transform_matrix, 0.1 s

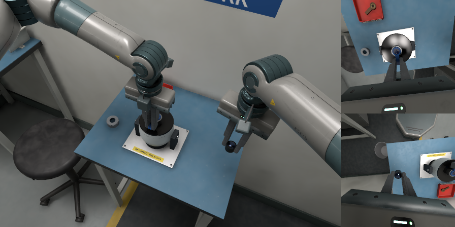R 612 -169 205, 0 0 -100, 0 100 0, 26. L 551 72 155, 0 0 -100, 23 -97 0, 12. Base. Camera 240 -208 766, 50 34 -80, 60 -80 4
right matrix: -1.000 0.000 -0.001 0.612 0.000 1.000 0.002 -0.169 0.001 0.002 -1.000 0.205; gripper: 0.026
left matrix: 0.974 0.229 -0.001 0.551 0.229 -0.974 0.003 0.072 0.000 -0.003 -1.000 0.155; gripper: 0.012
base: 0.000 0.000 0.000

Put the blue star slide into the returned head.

right matrix: -1.000 0.000 -0.001 0.612 0.000 1.000 0.001 -0.169 0.001 0.001 -1.000 0.206; gripper: 0.019
left matrix: 0.974 0.229 -0.001 0.551 0.229 -0.973 0.003 0.072 0.000 -0.003 -1.000 0.152; gripper: 0.000
